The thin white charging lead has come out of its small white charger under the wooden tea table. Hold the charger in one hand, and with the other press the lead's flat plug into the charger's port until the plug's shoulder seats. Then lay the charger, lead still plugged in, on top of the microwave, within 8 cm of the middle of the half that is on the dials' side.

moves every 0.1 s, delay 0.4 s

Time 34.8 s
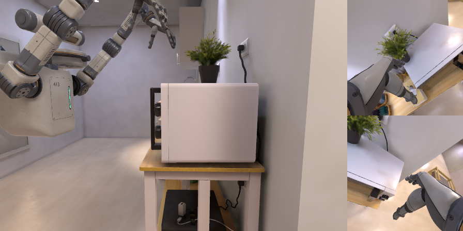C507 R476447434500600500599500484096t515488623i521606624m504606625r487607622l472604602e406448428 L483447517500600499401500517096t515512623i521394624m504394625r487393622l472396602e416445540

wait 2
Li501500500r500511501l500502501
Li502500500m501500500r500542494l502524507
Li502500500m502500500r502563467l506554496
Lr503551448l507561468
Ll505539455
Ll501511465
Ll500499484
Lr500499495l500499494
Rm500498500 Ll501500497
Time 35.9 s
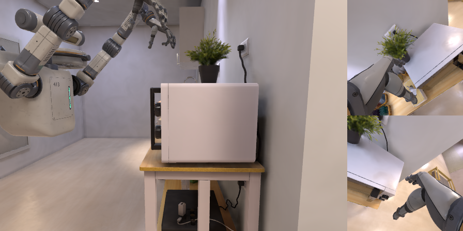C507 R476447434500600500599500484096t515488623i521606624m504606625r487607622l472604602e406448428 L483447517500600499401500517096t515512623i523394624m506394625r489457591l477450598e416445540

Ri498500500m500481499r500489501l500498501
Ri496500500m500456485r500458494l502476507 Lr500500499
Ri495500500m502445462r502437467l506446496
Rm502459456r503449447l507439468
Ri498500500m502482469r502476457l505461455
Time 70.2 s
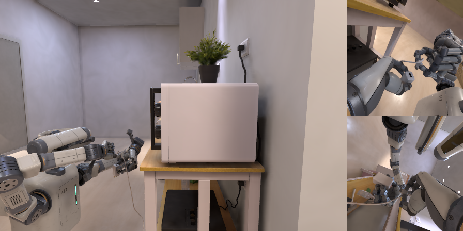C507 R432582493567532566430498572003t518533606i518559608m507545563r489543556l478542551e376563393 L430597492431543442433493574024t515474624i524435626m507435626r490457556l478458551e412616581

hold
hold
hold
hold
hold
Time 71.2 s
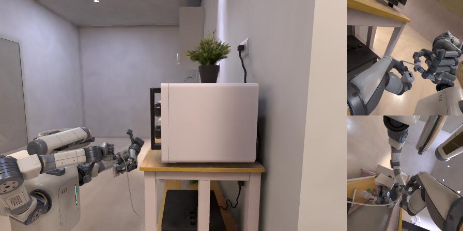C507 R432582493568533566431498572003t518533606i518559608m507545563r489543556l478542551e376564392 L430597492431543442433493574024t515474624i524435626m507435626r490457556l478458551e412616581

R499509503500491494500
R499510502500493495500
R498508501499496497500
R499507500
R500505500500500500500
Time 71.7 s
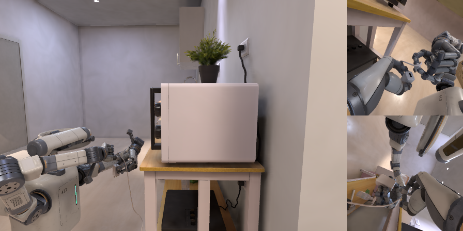C507 R431584493565531570427500568003t518533606i518559608m507545563r489543556l478542551e378564392 L430597492431543442433493574024t515474624i524435626m507435626r490457556l478458551e412616581

R500504500
R499504500
R499504500
R500504500
R500504500
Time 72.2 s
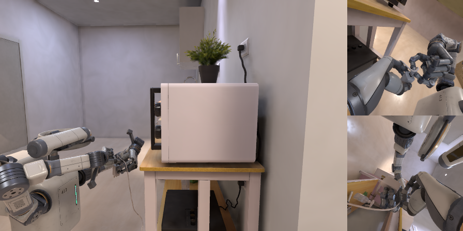C507 R431587494563529573424503565003t518533606i518559608m507545563r489543556l478542551e382567391 L430597492431543442433493574024t515474624i524435626m507435626r490457556l478458551e412616581

R500503500
R500503500
R499504500
hold
hold
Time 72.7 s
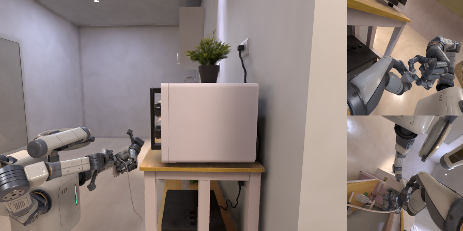C507 R431589494563528572424503565003t518533606i518559608m507545563r489543556l478542551e382568390 L430597492431543442433493574024t514474624i524435626m507435626r490457556l478458551e412616581

hold
Rt500503499i501497499
Rt501500500i500499500
Rt500498500i500502500
Rt500495501i499503499
hold
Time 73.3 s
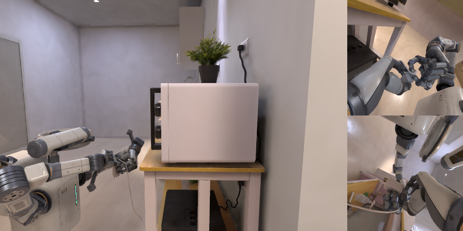C507 R431590494563528573424503565003t517534606i518559608m507545563r489543556l478542551e382568390 L430597492431543442433493574024t513474624i524436625m507435626r490457556l478458551e412616581

Rt500498500i499503500m500500501
Rt501501499i500502500m500499505r500499502l500500503
Rt500501499m500498507r500498506l500499504
Rt500501500m500499507r500499504l501497506
Rm500500506r500498506l501498503
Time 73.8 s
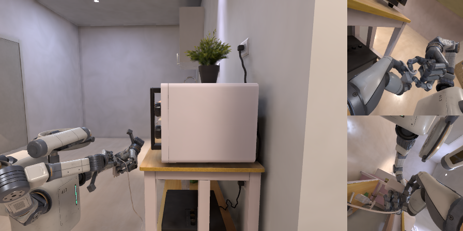C507 R431590494563529572424503565009t517529607i518562608m507545563r489543556l478542551e383568390 L430597492431543442433493574024t514474625i524436625m507435626r490457556l478458551e412616581

Rr500499505
Rl500500502
Rm500500501
R501496500500500502500r500500501
R502489501500500504500l501500501
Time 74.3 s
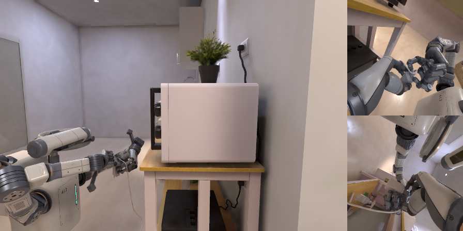C507 R431590494563529572424503565008t517530606i518564608m507543571r490541561l478540556e383568390 L430597492431543442433493574024t514474625i524436625m507435626r490457556l478458551e412616581

R502486502500500506500
R503488502501500508500
R503492500501500508500l500499501e499494507
R503497498501500508500
R504501496500500506500
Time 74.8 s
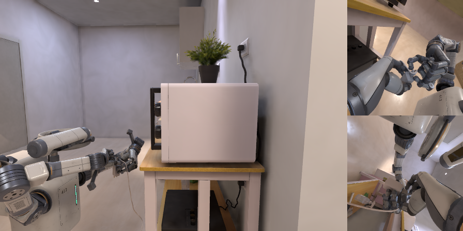C507 R431587494562531572424500565008t517530606i518564608m507543574r490540566l478540558e382566392 L430597492431543442433493574024t514474625i524436625m507435626r490457556l478458551e412616581

R506503493500501505500
R505503493
R503502497500500501500
R501502500
R500503501
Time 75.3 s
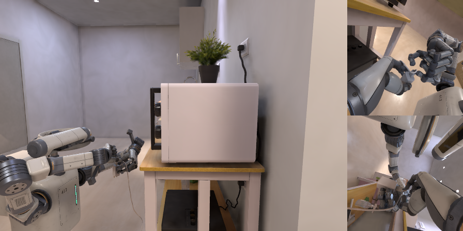C507 R433585493557538573425489565008t517530606i518564608m507543574r490540566l478539559e382565393 L430597492431543442433493574024t514474625i524436625m507435626r490457556l478458551e412616581

R499504500i500499500
R499506500
R499506500
Lt504467488i497517495m499517493
L500498501499500500500
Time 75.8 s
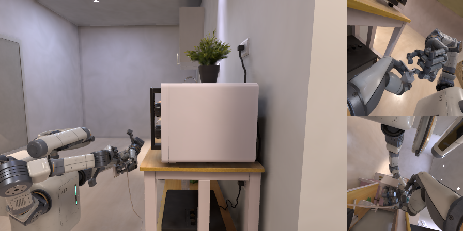C507 R434587492556539573425487565008t517530606i518564608m507543574r490540566l478539559e383566393 L430597492431543442433493574024t514474625i524436626m507435626r490457556l478458551e412616581

Ri500498499
L500498500
R501504500500497500500
R501506500501493500500
R501507500501490501500i500497499
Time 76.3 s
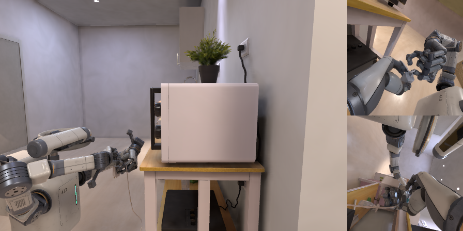C507 R433588492556539573425487565008t517530606i517565608m507543574r490540566l478539559e383566392 L430598492431543442433493574024t513474624i524436626m507434626r490457556l478458551e412616581

R500508501500488501500
R500508501500490500500
hold
Ri501495499 Li498518494m499519492
hold
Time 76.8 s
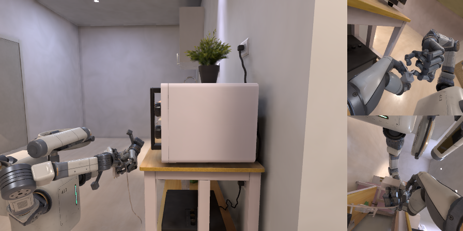C507 R434588492550538578420486558009t517530606i517565608m507543574r490540566l478539559e387568393 L429598492431543442434493574024t512474624i524435626m507434626r490457556l478458551e412616581

Ri501495498
Ri501494498
hold
Ri501494497
Ri501494497
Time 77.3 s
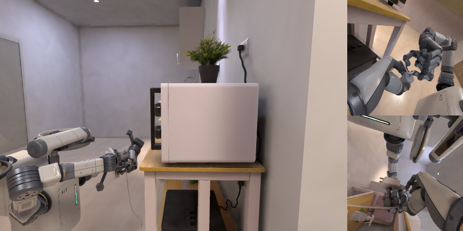C507 R433589493543538582415485551009t517530606i517566609m507543574r490540566l478539559e390569394 L429598492431543442434493574023t510473624i524436626m507434627r490457556l478458551e412616581

hold
Ri501494497
hold
hold
Ri501493497
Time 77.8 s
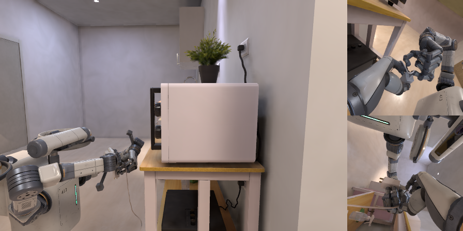C507 R433589493543538582415485551008t517530606i517565608m507543574r490540566l478539559e390569394 L429598492431543442434493574023t510473624i524436626m507433627r490457556l478458551e412616581

hold
hold
hold
hold
hold
hold
hold
hold
hold
hold
hold
Ri501493497
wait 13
Ri501493496
hold
hold
hold
hold
Ri501493497
hold
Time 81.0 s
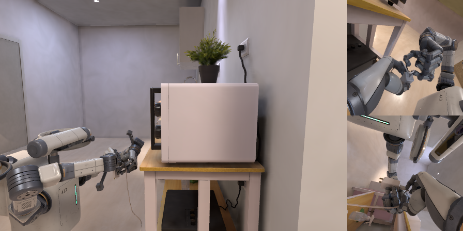C507 R433589493543538582415485551008t517530606i518564607m507543574r490540566l478539559e390569394 L429598492431543442434493574023t511473624i525436626m507433627r490457556l478458551e412616581

hold
hold
Ri501494497
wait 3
R501501499t499492500i500502498
R502497500i500504498
R502493500i500505498
R500491499i500503500
R497491495t500499500i499503501
R495493489
R490495484i499502501
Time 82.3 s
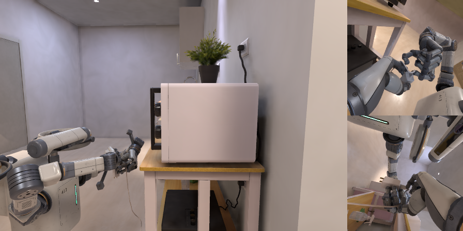C507 R434587493543539582415486551017t516523606i517568606m507543574r490540566l478539559e390569394 L430597492431543442433494574023t512473624i525436626m507434627r490457556l478458551e412616581

R484498483i500501501e482502486
R477504484501500501500e479504483 L500499500502500497500
R473511487 L500498500505500493500
R473513489501499502500 L500497498507499489500
R474513491e487518481 L501496496509499487500
